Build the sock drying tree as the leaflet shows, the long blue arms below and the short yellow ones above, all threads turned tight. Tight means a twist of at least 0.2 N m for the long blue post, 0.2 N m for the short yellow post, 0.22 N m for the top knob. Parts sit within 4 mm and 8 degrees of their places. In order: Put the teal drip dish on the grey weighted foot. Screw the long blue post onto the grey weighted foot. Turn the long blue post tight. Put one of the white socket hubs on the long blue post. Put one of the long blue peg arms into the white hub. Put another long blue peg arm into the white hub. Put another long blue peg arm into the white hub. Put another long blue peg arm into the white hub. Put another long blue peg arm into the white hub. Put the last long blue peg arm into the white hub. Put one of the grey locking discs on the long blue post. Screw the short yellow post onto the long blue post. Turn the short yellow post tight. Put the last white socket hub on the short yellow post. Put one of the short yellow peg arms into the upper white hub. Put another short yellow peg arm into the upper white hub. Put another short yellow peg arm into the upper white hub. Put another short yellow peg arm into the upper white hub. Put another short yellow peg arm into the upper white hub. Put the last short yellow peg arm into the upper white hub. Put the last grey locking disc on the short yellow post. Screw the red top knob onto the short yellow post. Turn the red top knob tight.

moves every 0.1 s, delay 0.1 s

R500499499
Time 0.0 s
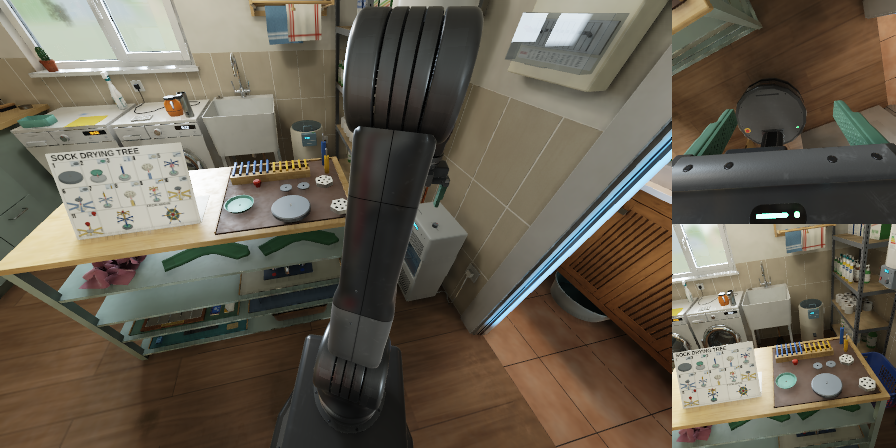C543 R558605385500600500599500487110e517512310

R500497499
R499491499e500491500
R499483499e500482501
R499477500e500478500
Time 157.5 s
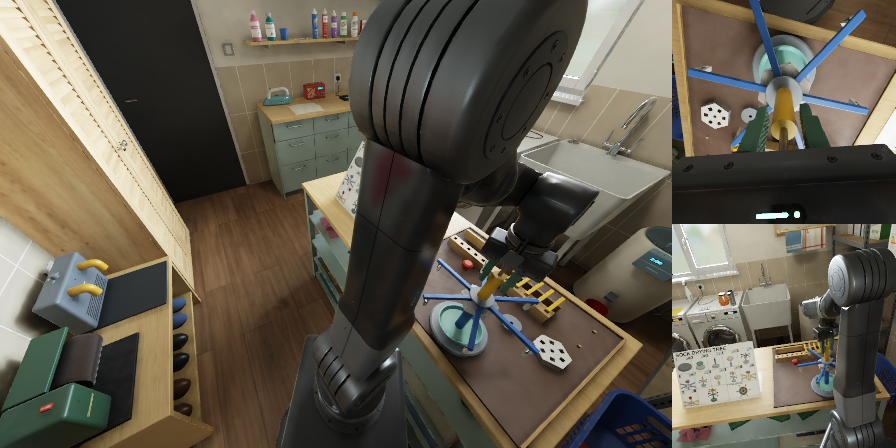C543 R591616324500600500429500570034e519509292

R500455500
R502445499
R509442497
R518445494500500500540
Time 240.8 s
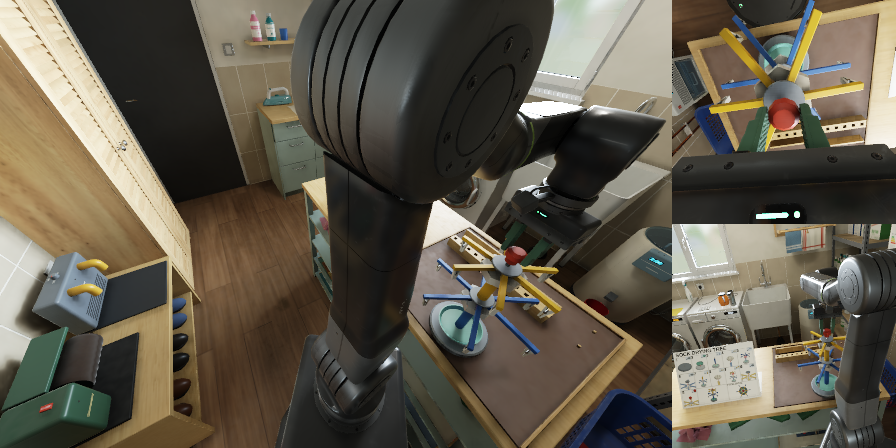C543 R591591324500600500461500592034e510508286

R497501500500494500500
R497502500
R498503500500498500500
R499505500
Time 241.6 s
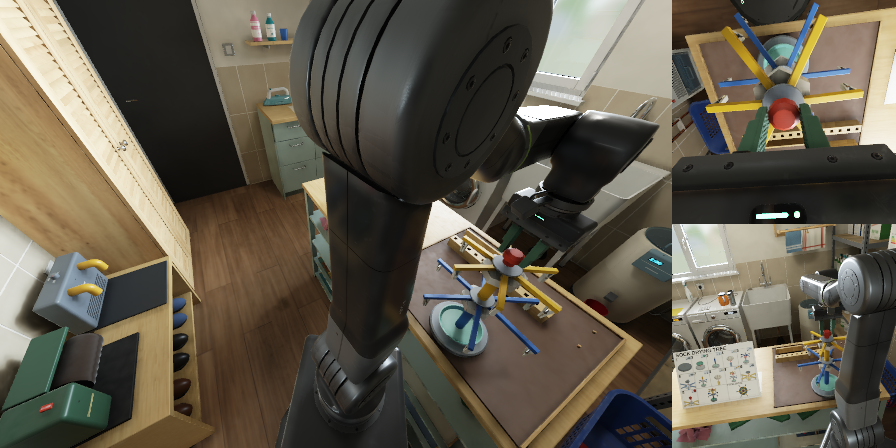C543 R591592324500600501456500590034e510508286

R500495500
R499494500
R499496500
R499498500
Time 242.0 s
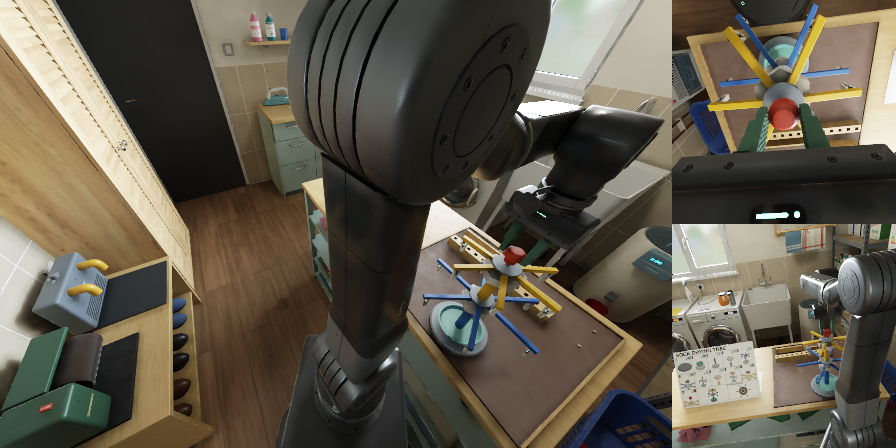C543 R590591324500600500456500590034e510508286

hold
hold
R499500500499500501500
R499501500499500502500
R500502500499500502500
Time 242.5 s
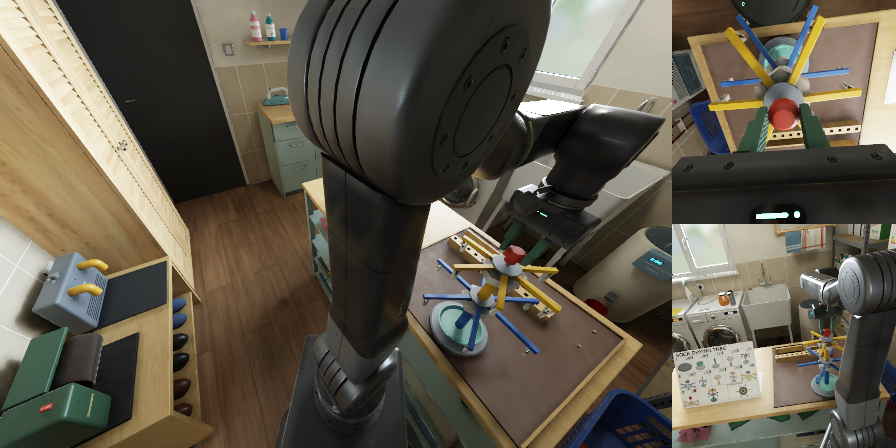C543 R590591324499600500456500590034e510508286

R500503500
R499506500
R499508500
R499506500
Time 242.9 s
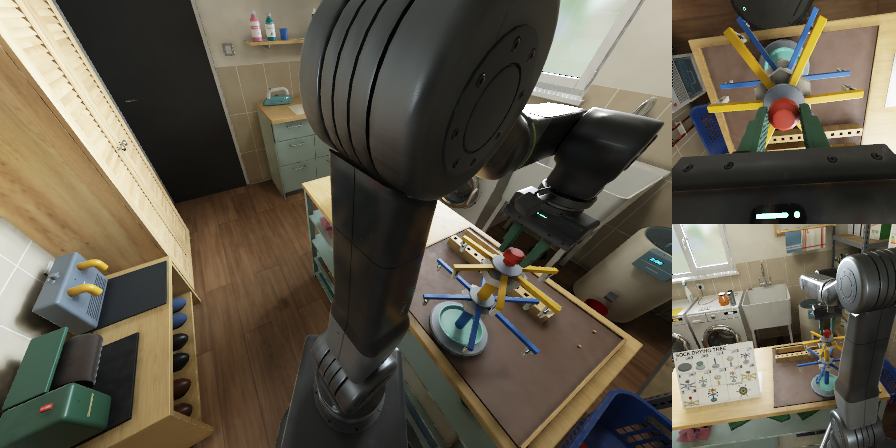C543 R590592324497600499456500590034e511508287

hold
hold
R499500500
R499495500
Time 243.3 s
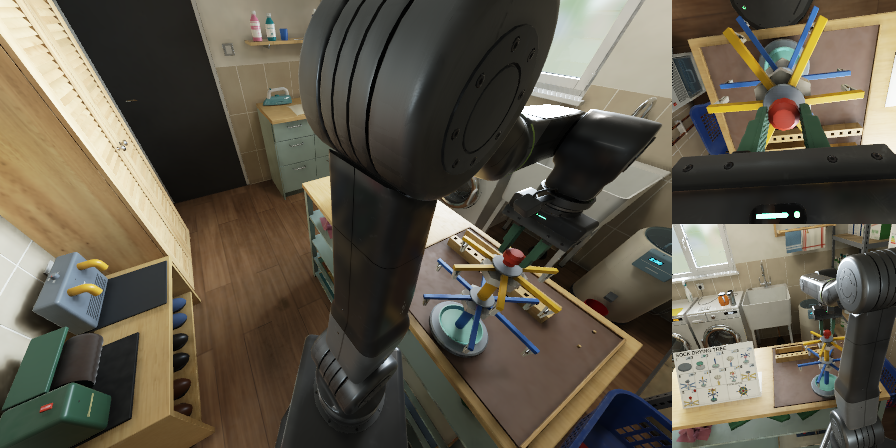C543 R591592324498600499456500590034e511508287

R499494500
R499496500
hold
hold
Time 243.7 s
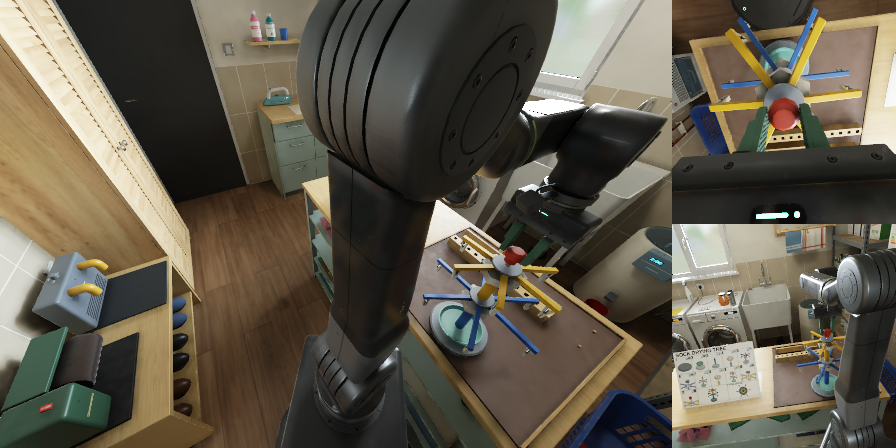C543 R590591324497600499456500590034e511508286

hold
R499501500
R500502500500500501500
R500503500
R499506500
R498508500
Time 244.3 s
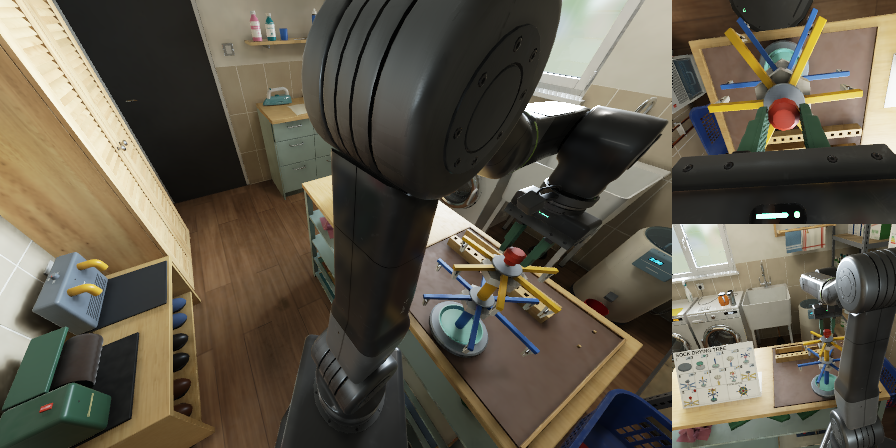C543 R591592324496600499456499590034e512508287

R499506500
hold
hold
R499500500
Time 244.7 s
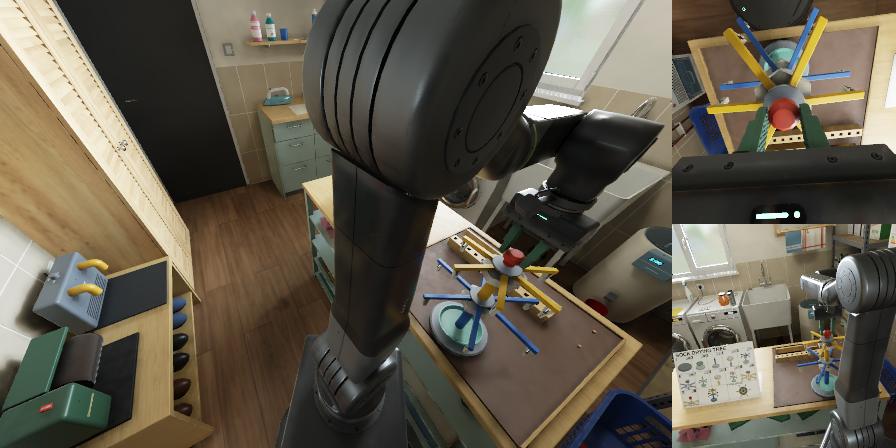C543 R591592324497600499456499590034e512508287

R499494500
hold
R499496500
hold
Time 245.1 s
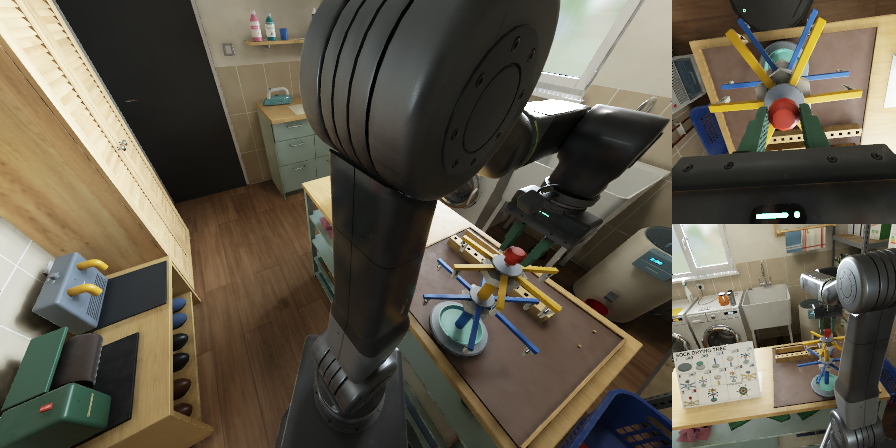C543 R590591324496600499456499590034e511508287

hold
R501500501
R502501502
hold
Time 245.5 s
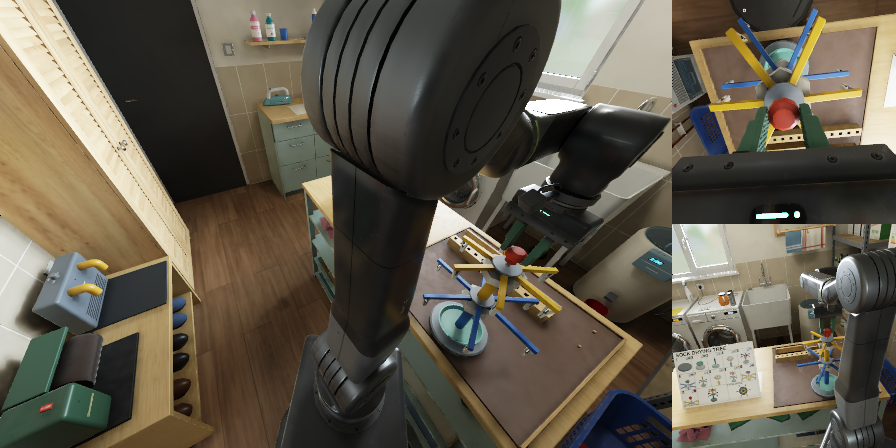C543 R591591324496600499456499590034e511508287

R500502501
R499504500
R499506500
hold
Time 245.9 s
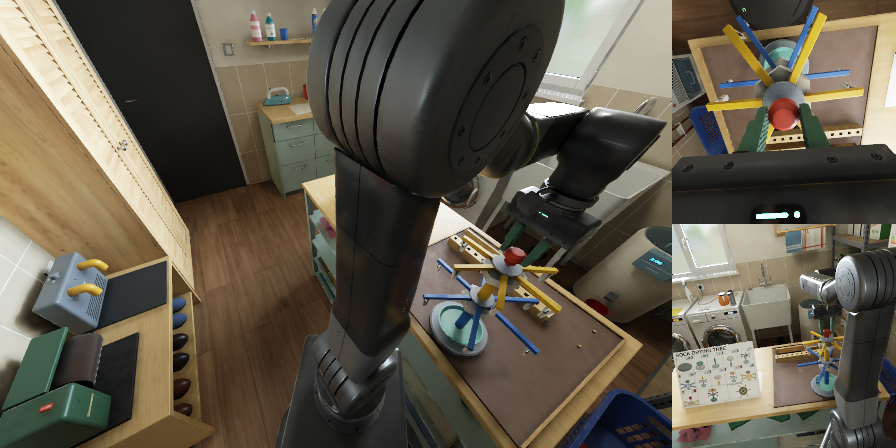C543 R591592324497600499456499590034e512508287

hold
R499501500
R499500500
hold
R498500499
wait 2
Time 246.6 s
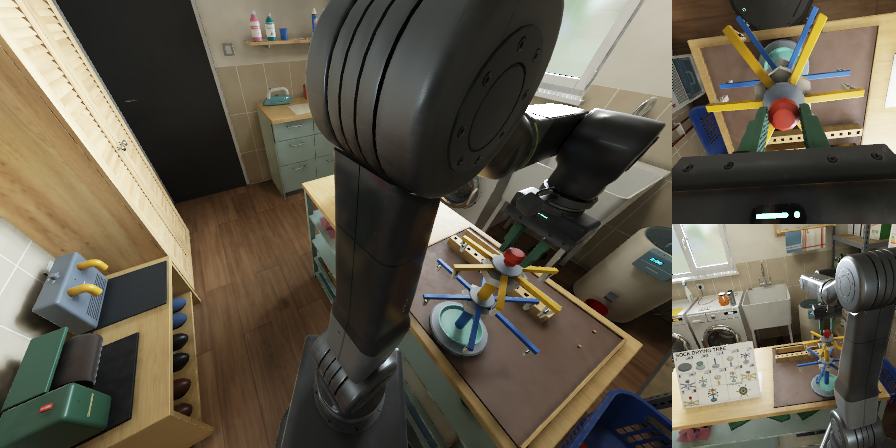C543 R591592324497600499456499590034e512508287

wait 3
R500500500
R500501500
R499502500
R499502501
hold
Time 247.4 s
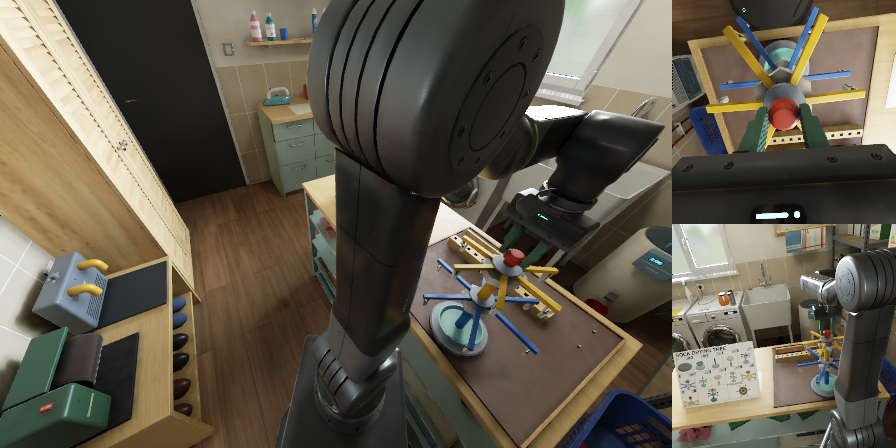C543 R591593324496600499456499590034e512508287

hold
R500501501500524500504
R500501501500547500500
R500501501500556500500
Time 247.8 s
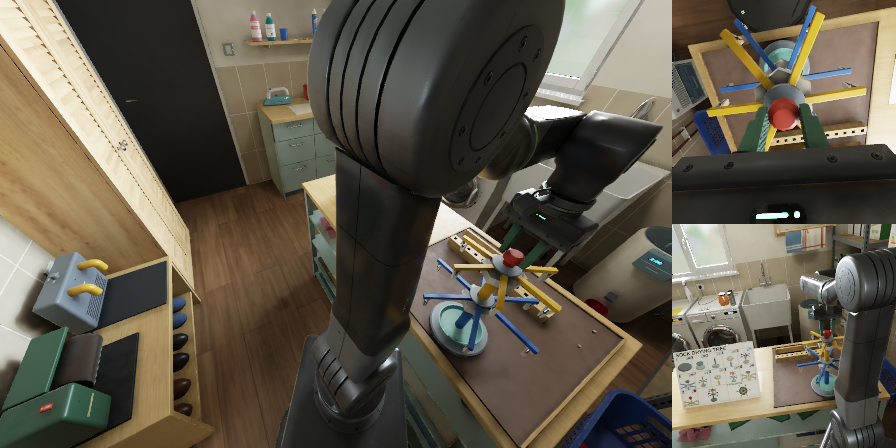C543 R591593324496600499469500595034e512508288

R499501501500557500500
R499501501500557500500
R500501501500556500500
R500501501500556500500
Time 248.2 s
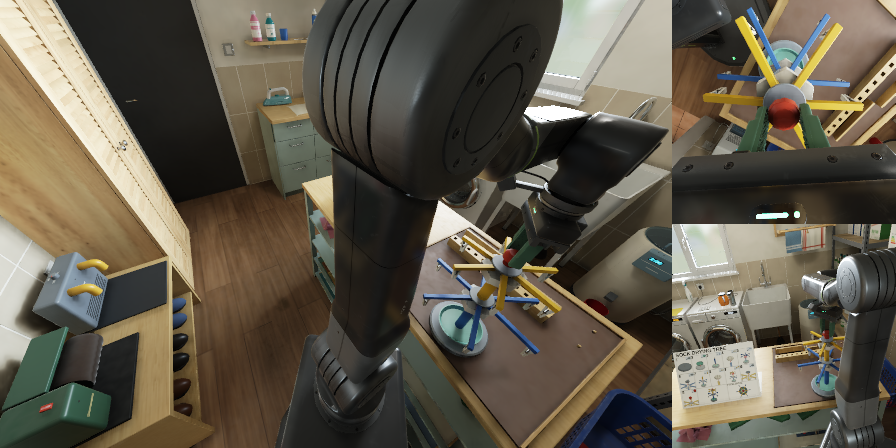C543 R591593324497600502550500587034e511508287

R500501501500557500500
R500501501500557500500
R500501501500557500500
R500501501500557500500
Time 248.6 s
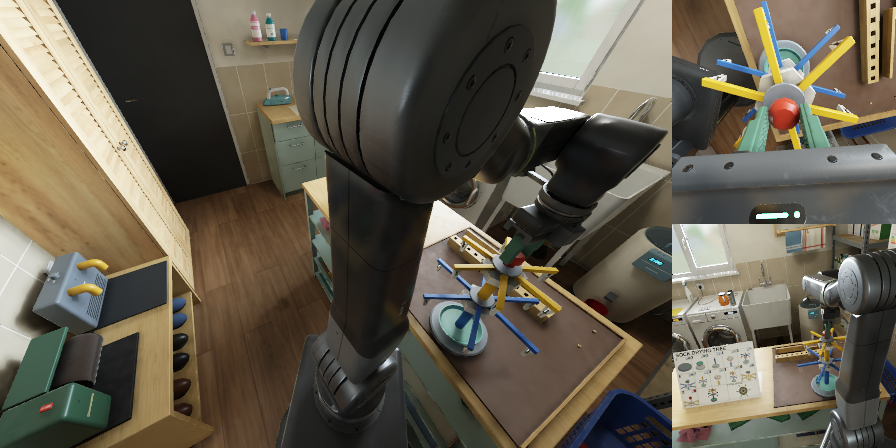C543 R591593324500600504598500520034e510508286

R500501501500556500500
R500501501501556500500
R500501501501557500500
R500501501500557500500
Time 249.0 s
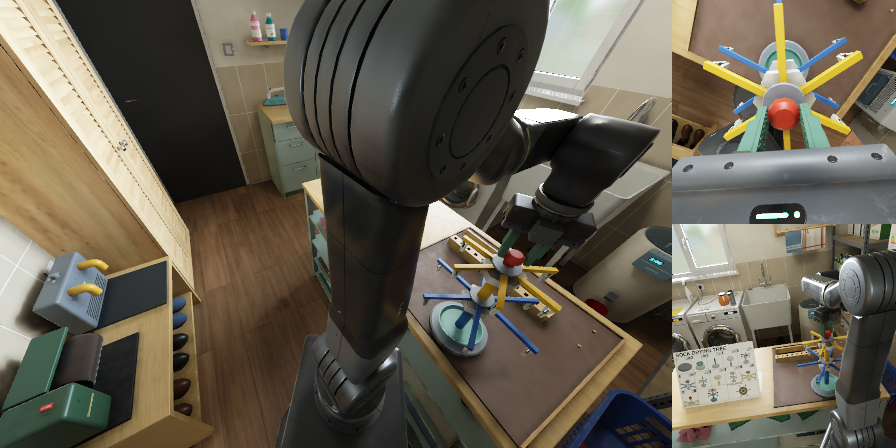C543 R591593324503600503580500440034e509508285

R500501501500556501500
R500501501501556500500
R500501501501557500500
R500501501501557500500
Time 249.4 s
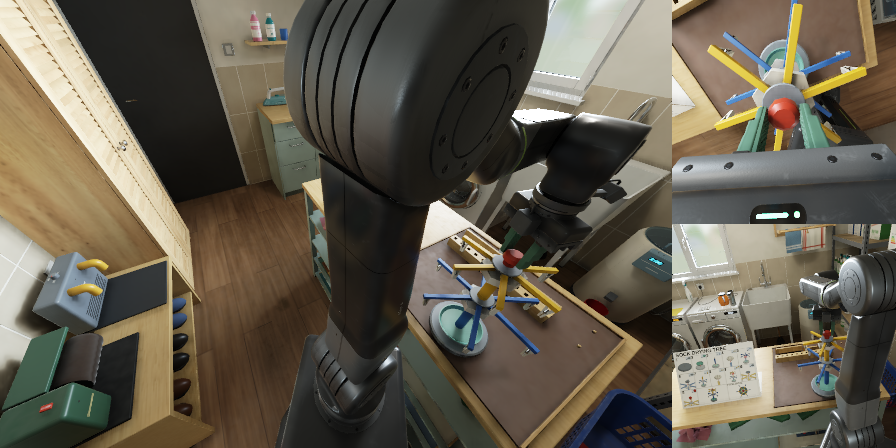C543 R591593324504600500507500400034e509508285

R500501501500556500500
R500501501500556500500
R500501501501556500500
R500501501500557500500
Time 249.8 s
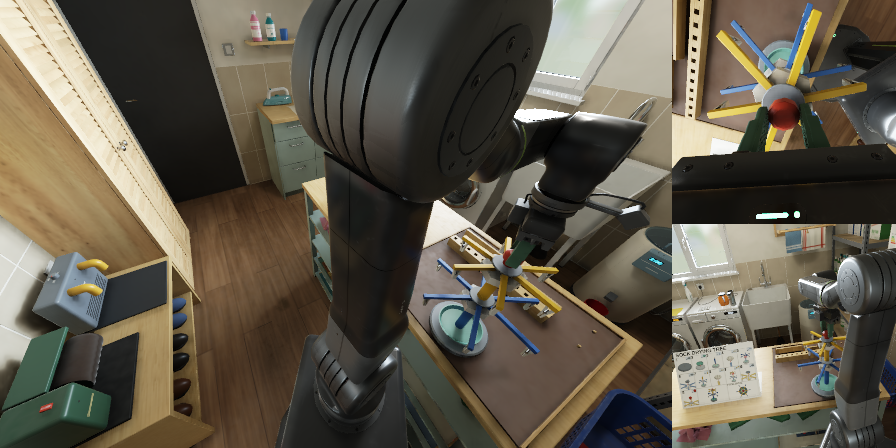C543 R591593324502600497430500429034e510508286

R500501501500557500500
R500501501500556500500
R500501501500556500500
R500501501500556500500
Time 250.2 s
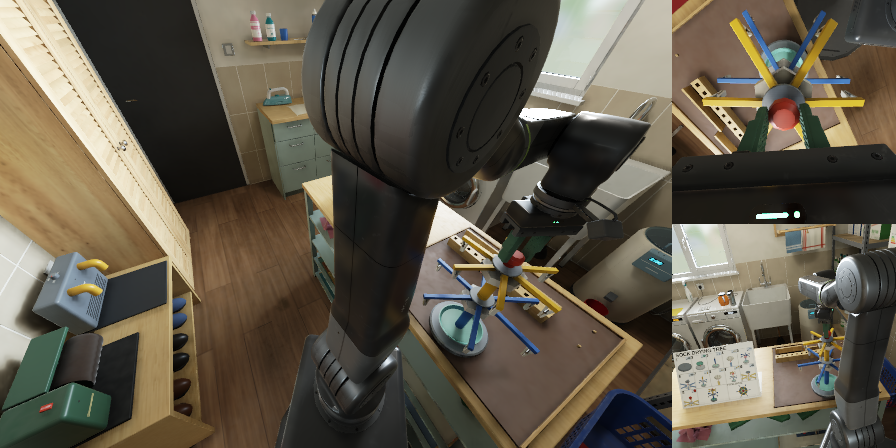C543 R591593324499600496400500506034e512508287

R500501501500553500510
R500501501500533500500
R500501500500512500500
hold
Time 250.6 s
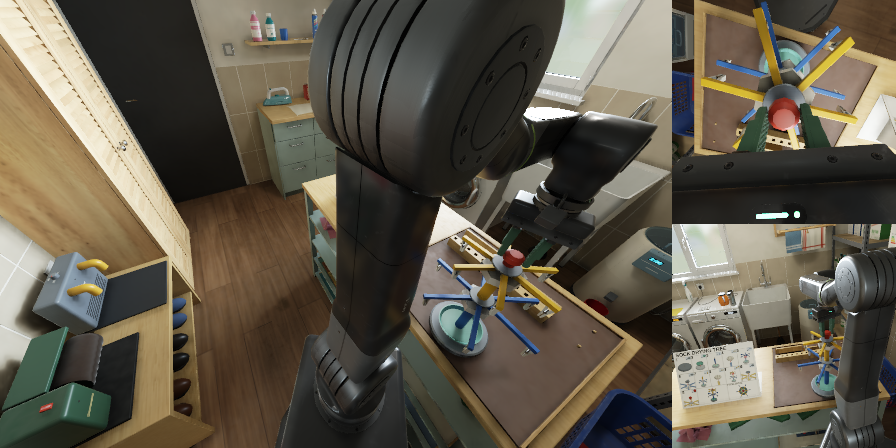C543 R591593324497600497427500569044e513508288

R499499500
hold
hold
hold
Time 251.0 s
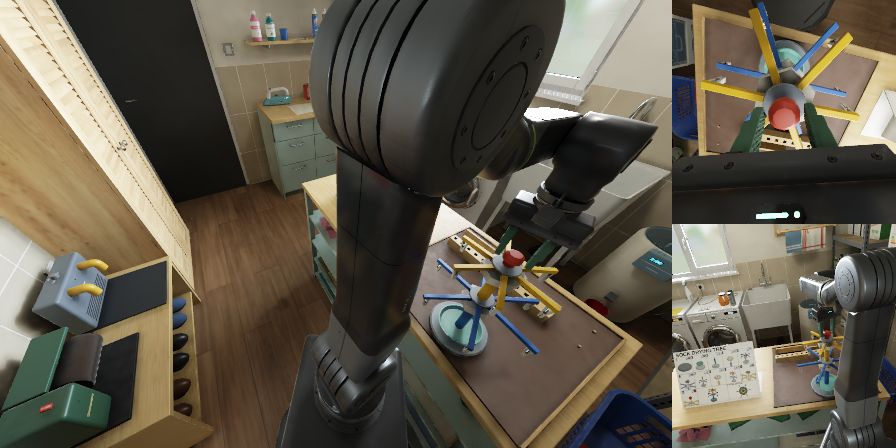C543 R591593324497600497429500570044e513508288

R499500500500475499500
R499500500501450499500
R499500500501441500500
R500500500500441500500
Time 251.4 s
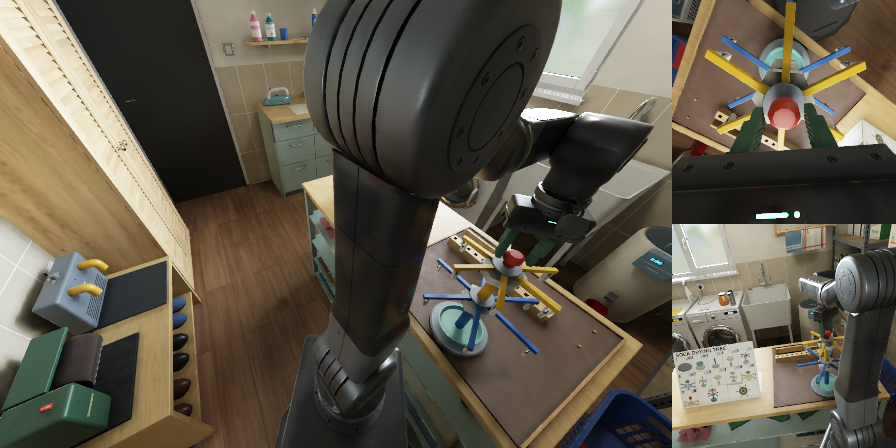C543 R591593324499600497404500529044e512508287

R500500500500441500500
R499500500501440500500
R499500500501440500500
R499500500500441500500
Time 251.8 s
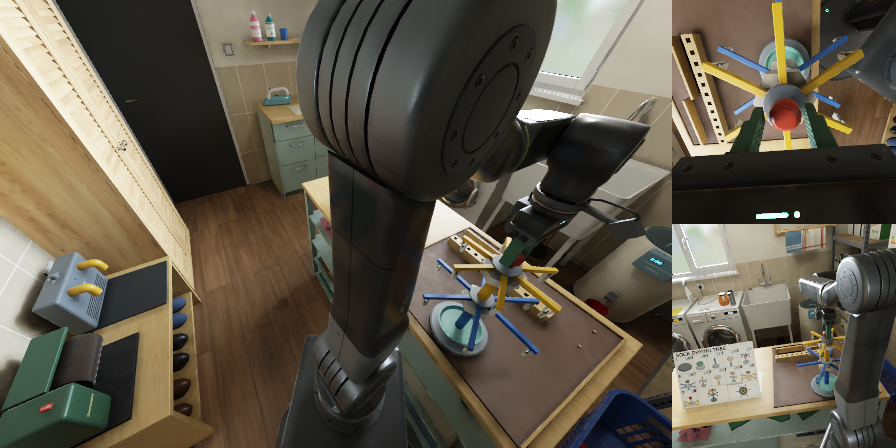C543 R591594324502600498418500443044e511508286

R500500501500441500500
R500500501500440500500
R499500500500440500500
R499500500500441500500
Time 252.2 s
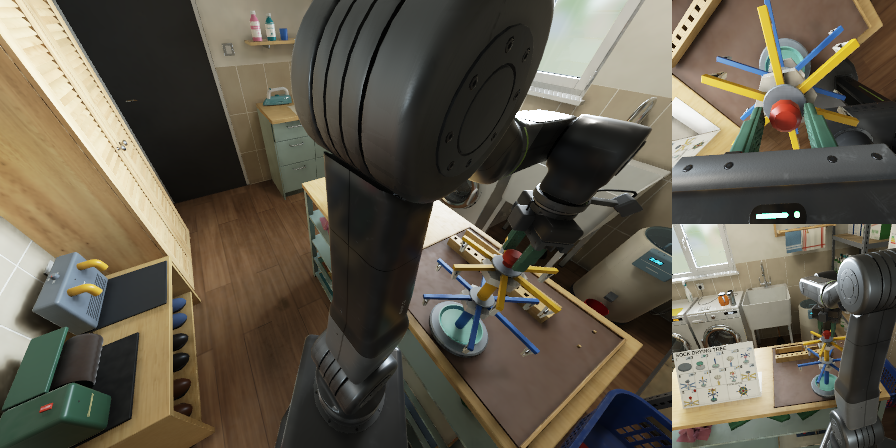C543 R591594324502600500493500400044e510508286

R499500500500441501500
R499501500499441501500
R499501501499441500500
R499500501500440500500
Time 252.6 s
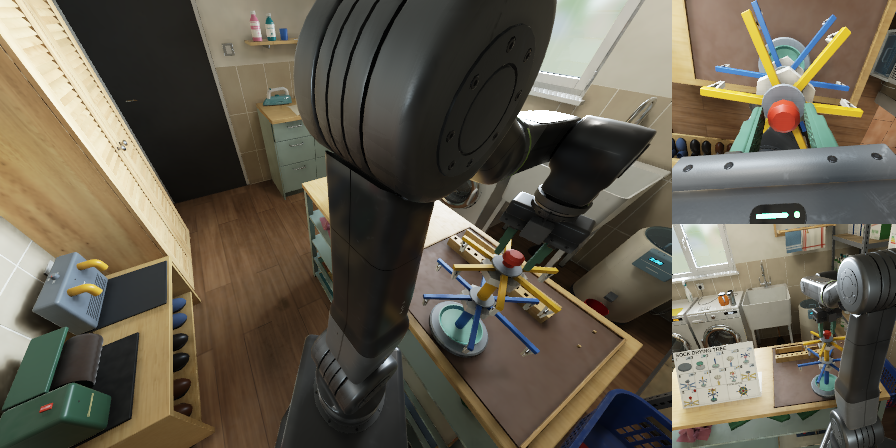C543 R591594324501600501574500432044e510508286

R499500500500440500500
R499500500500441500500
R499500500499441499500
R499500500499440499500
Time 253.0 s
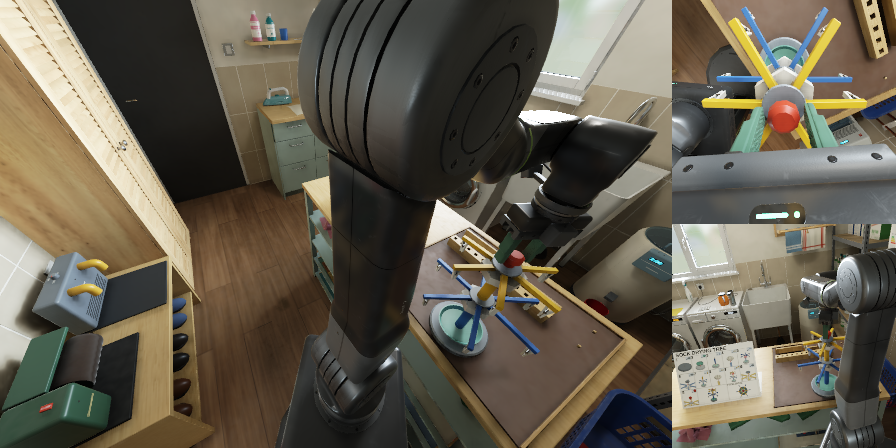C543 R591594324500600501599500516044e511508287

R498500500500440500500
R499500500500445500486
R500500500500466499500
R499499500500488500500
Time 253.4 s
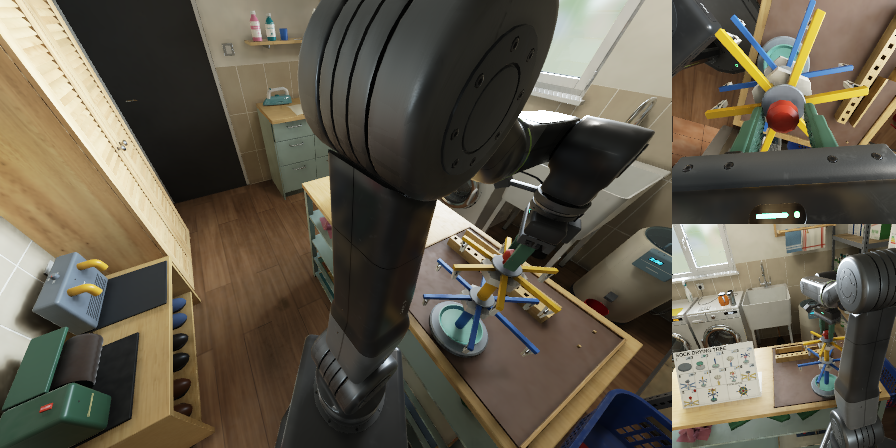C543 R591594324500600500555500583044e511508287

hold
hold
R500499501500500500492
R500499501500504500500
R500499501500525500500
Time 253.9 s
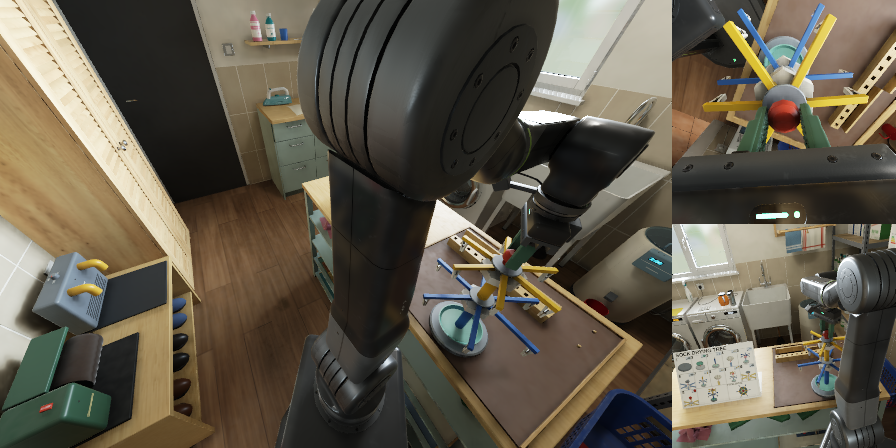C543 R591594324500600500551500586035e511508287

R500499501500548500504
R500499501500558500500
R500499501500560500500
R499499501500561500500
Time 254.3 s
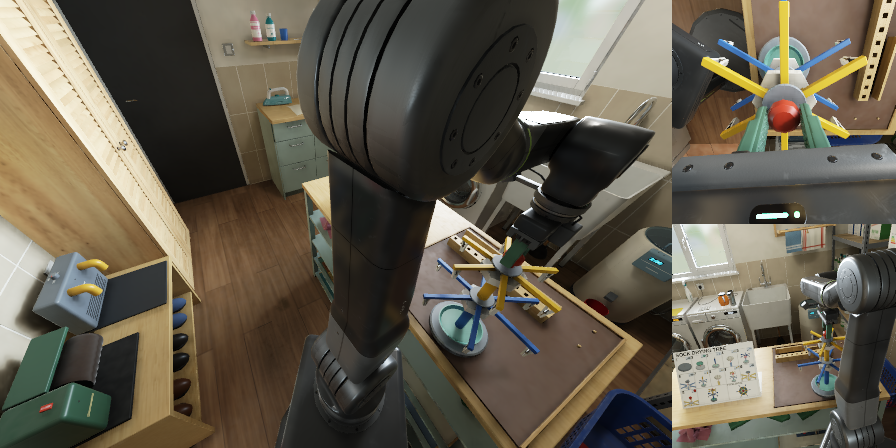C543 R591594324500600501590500543035e511508287

R499499501500561500500
R499499501500560501500
R499499501500559501500
R499500501500559500500
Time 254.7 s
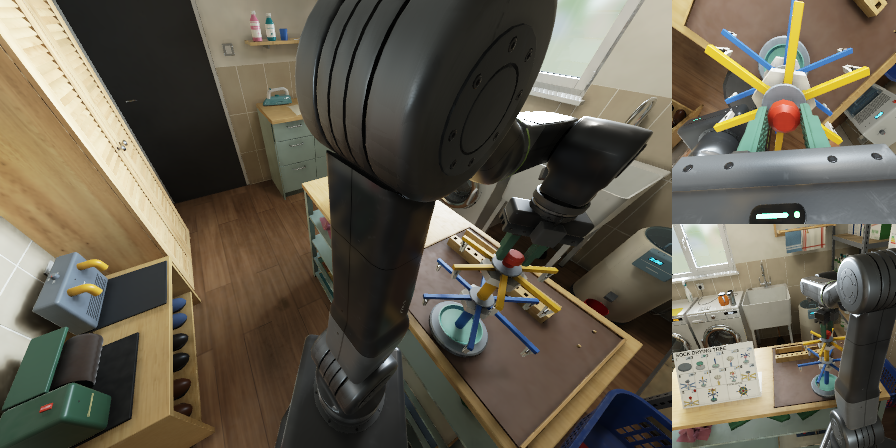C543 R591594324500600500590500456035e511508287

R499500501500559500500
R499500501501560500500
R499500501501560500500
R499500501501560500500
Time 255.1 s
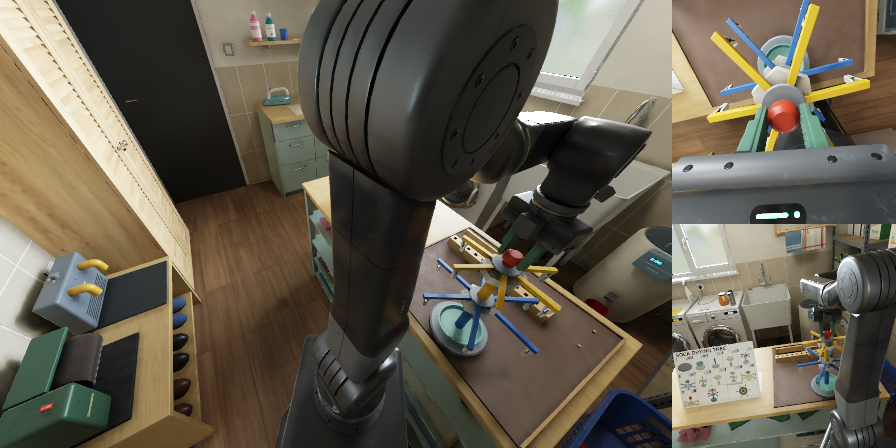C543 R591595324500600500521500402035e511508287

R499500501501559500500
R499500501501559500500
R499500501501560500500
R499500501501560500500
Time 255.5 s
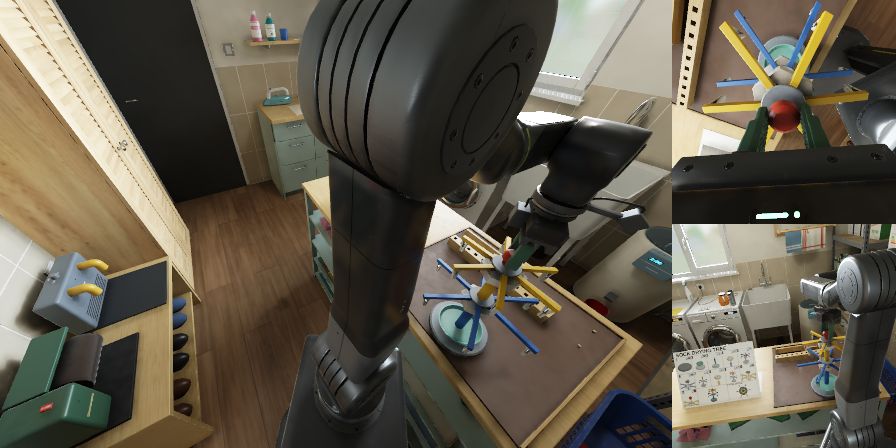C543 R591595324500600500437500422035e511508287

R499500501501559500500
R499500502500559500500
R499500502500560500500
R499500501500560500500
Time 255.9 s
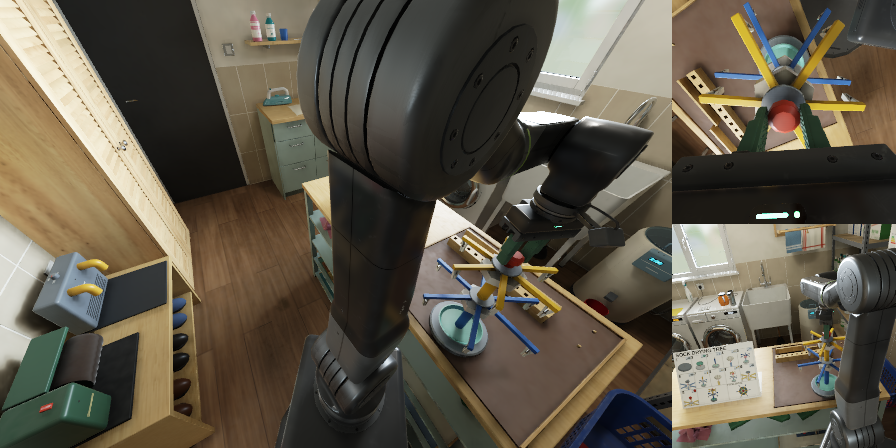C543 R591595324500600500400500501035e511508287

R500500501501555500510
R500500501501534500500
R499499501500512500500
R500499502500502500500
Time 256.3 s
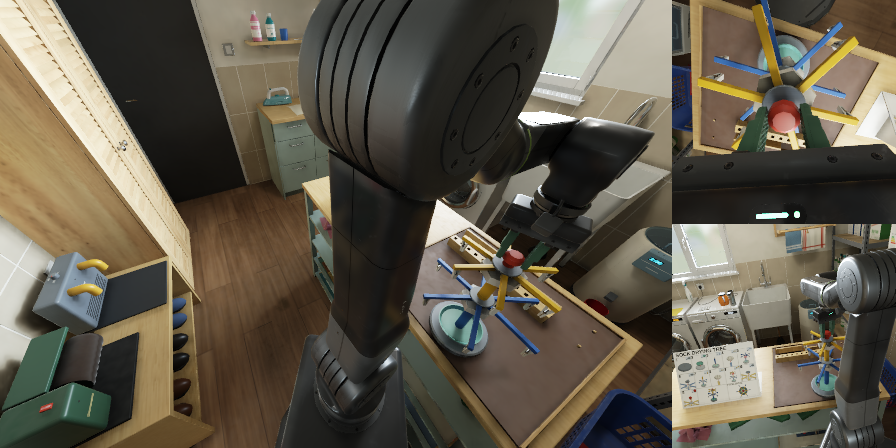C543 R591595324500600500427500568035e511508287

R500500501
hold
hold
hold
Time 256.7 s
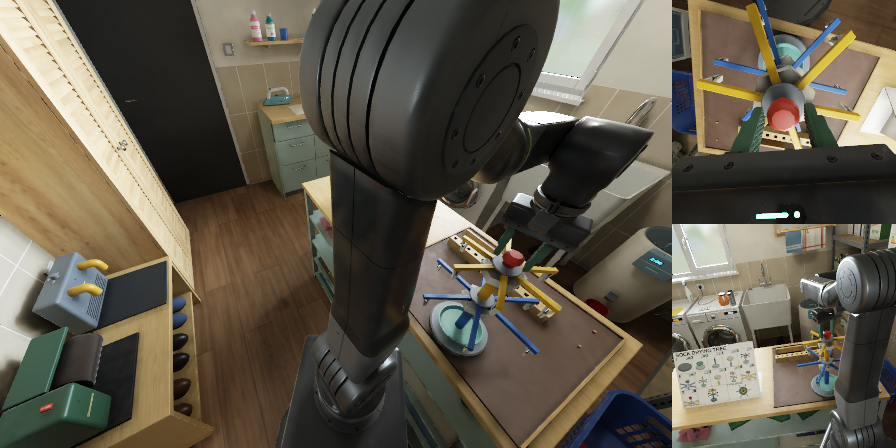C543 R591595324500600500428500570045e511508287

R499500500500475500500
R499500500500450500500
R499500500500441499500
R499499500500441499500
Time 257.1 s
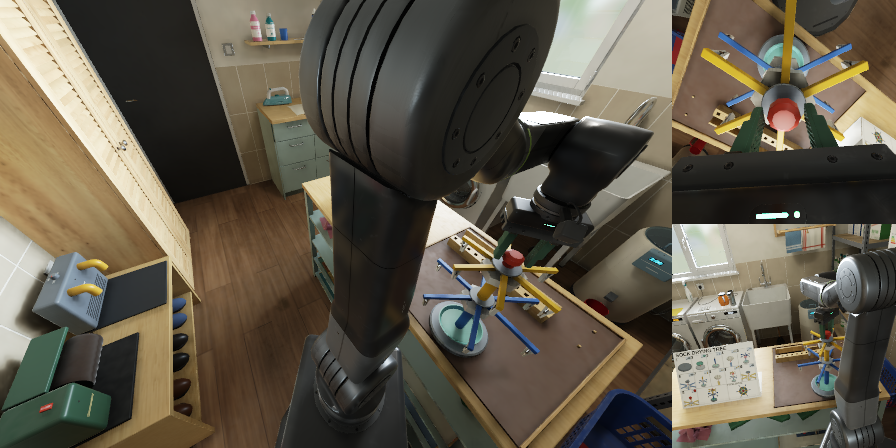C543 R591595324500600500404500529045e511508287

R499499500500441500500
R499500500500441500500
R499500500500440500500
R499499500500440500500
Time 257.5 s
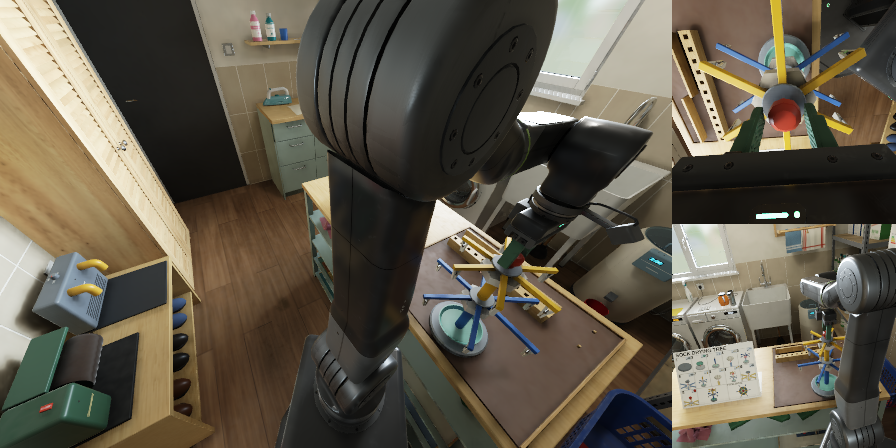C543 R591595324500600500418501443045e511508286

R500500500500441500500
R500500500500441500500
R499500500500441500500
R499499500500440500500
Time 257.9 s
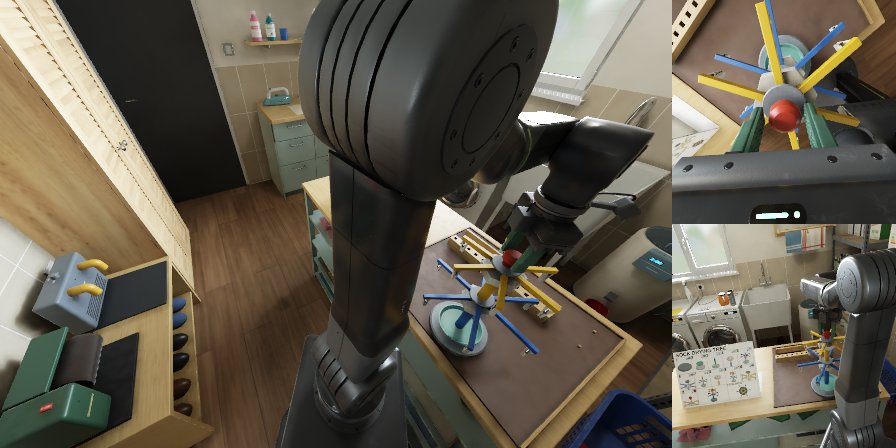C543 R591595324500600501493501400045e511508287

R499499500500440500500
R499500500500441499500
R499500500500441499500
R499500500500440500500
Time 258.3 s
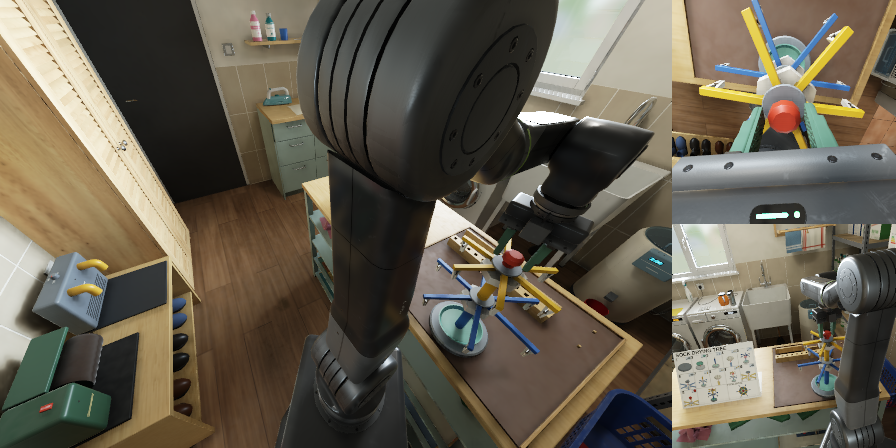C543 R591595324500600501574500433045e511508286

R499500500500440500500
R500500500500441499500
R499499500500441499500
R499499500500441500500
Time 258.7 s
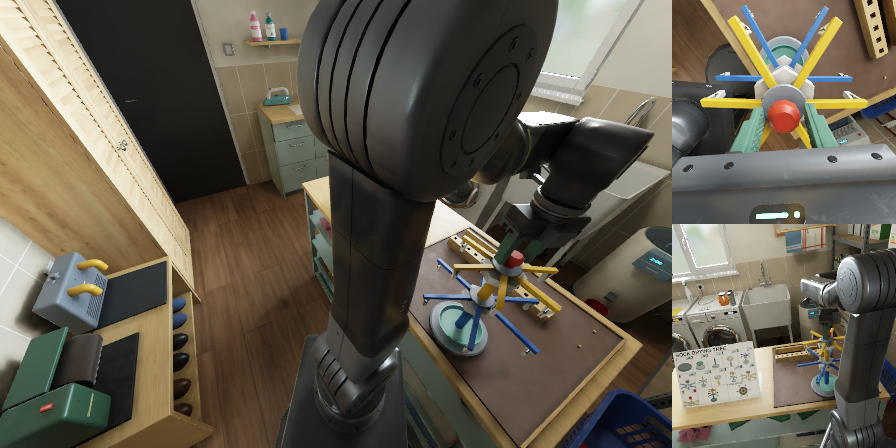C543 R591595324500600501599500516045e511508286

R499500500500441500500
R500500500500445499485
R499499500500465499500
hold
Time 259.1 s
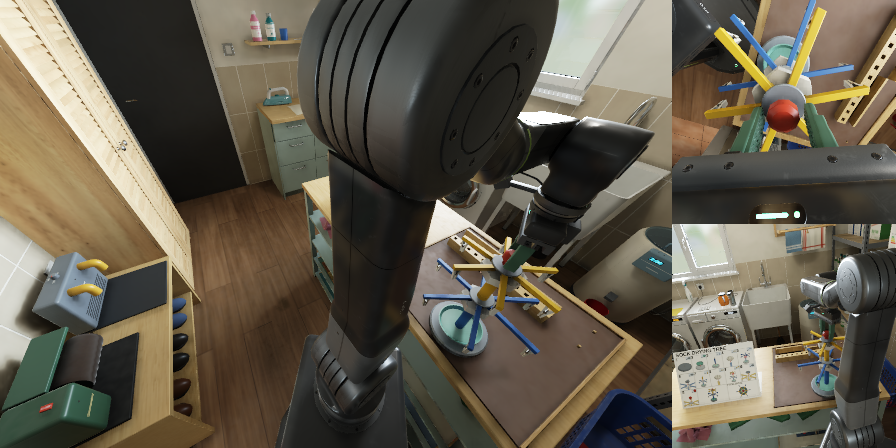C543 R591595324500600501555499584043e511508286

R499500501500498500500
R499500501500504500500
R499500501500525500493
R499500501500548500500
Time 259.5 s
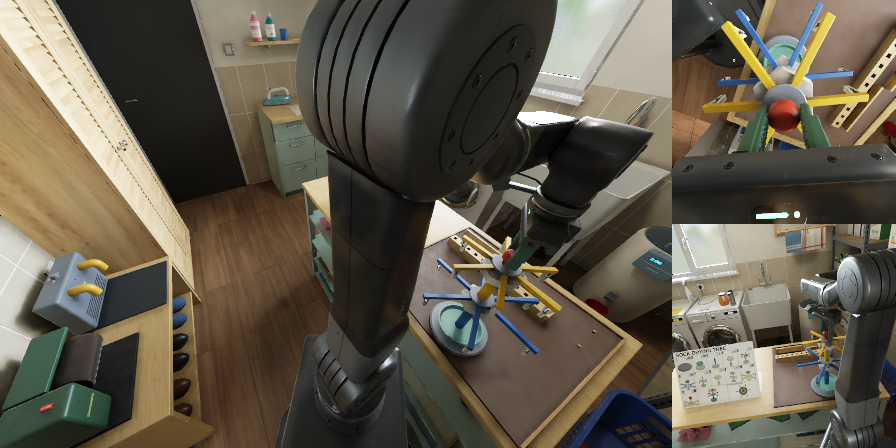C543 R591595324500600500557499582035e511508287

R500500501500558500504
R499500501500559501500
R499500501500559501500
R499500501500560501500
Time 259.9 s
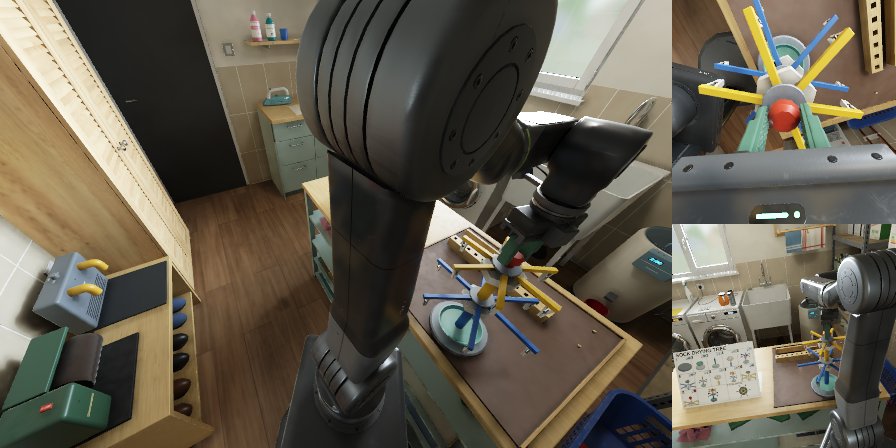C543 R591595324500600500599500511035e511508287

R499500501500560501500
R499500501500559500500
R499500501500559500500
R499500501501560500500
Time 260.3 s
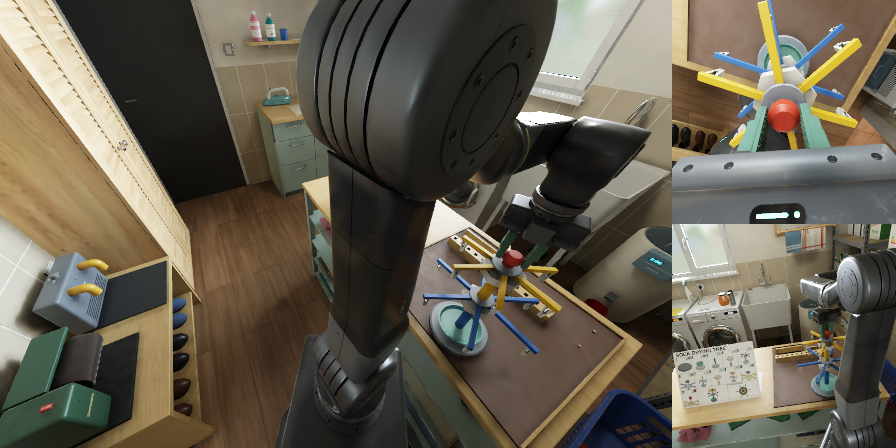C543 R591595324501600500570499429035e511508287

R499500501501560500500
R499500501501560500500
R499500501501559500500
R499500501501559500500
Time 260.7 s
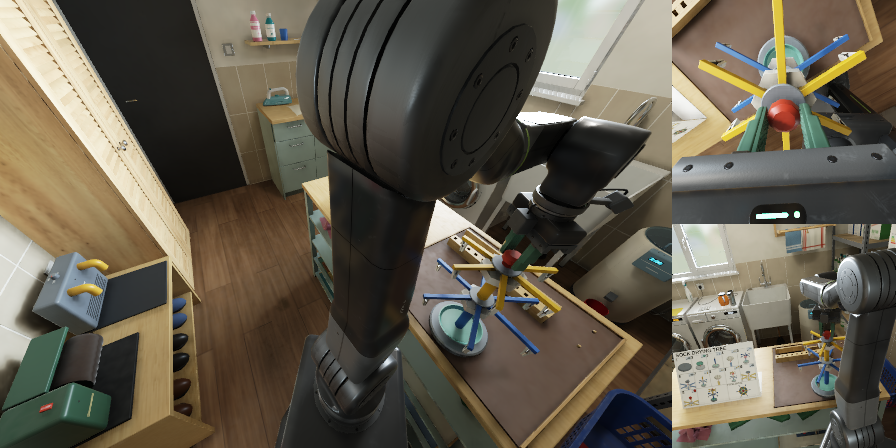C543 R591595324500600500488500401035e511508287

R499500501501560500500
R499500501501560500500
R499500501501559500500
R499500501501559500500
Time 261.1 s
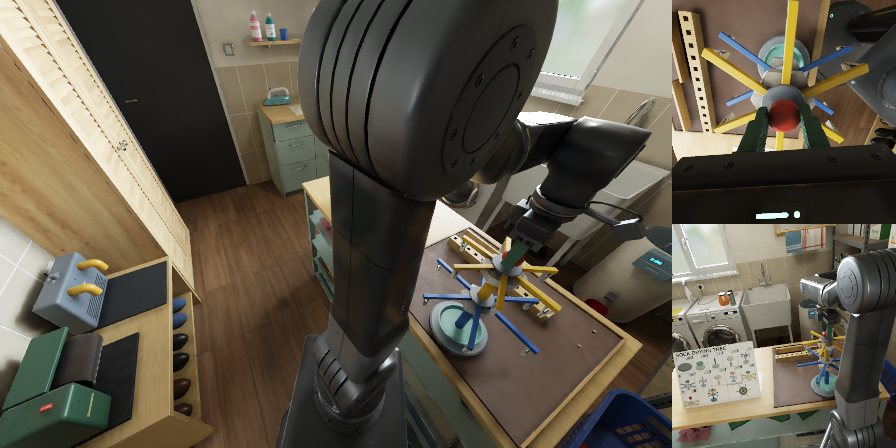C543 R591595324500600500415500448035e511508287

R499500501501560500500
R499500501500560500500
R499500501500559500500
R499500501500555500510
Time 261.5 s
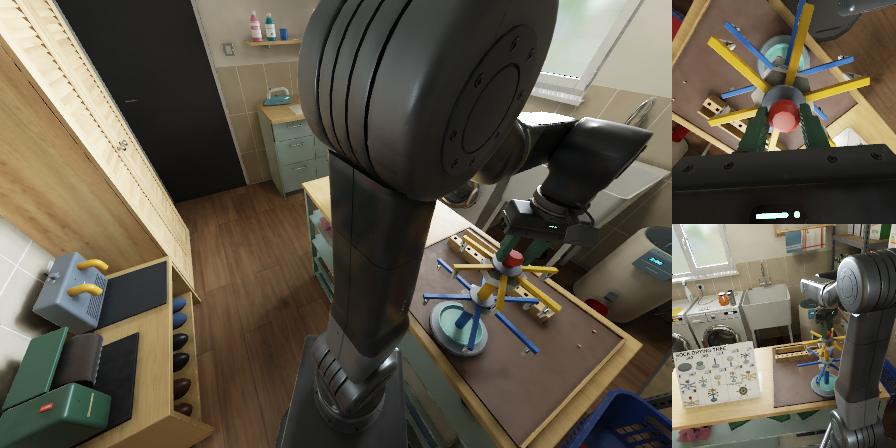C543 R591595324500600500406500534035e511508287

R499500501500535500500
hold
R500500501500502500500
hold
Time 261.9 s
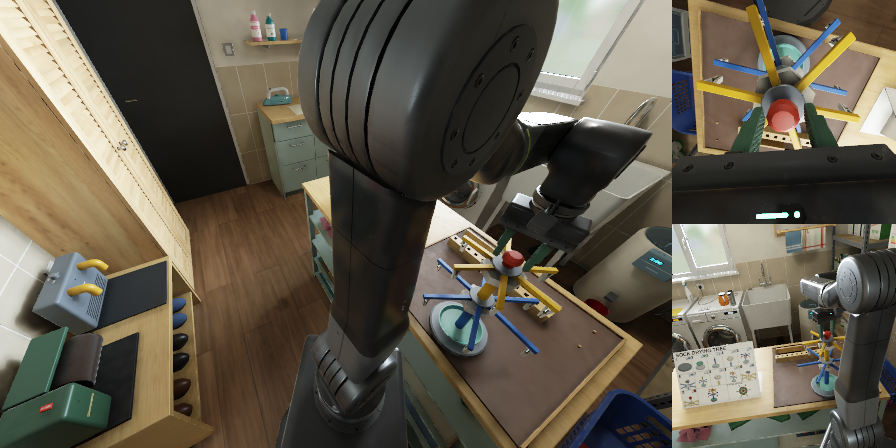C543 R591595324500600500428500570045e511508287

hold
hold
R499500500500475500500
R499500500500450500500
R499499500500441500500
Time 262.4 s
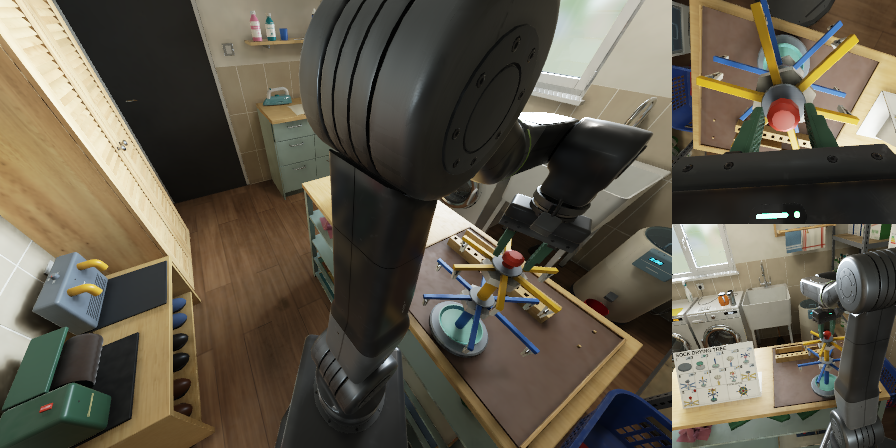C543 R591595324500600500419500559045e511508287

R499499500500440500500
R499500500500440500500
R499500500500441500500
R499500500501441500500
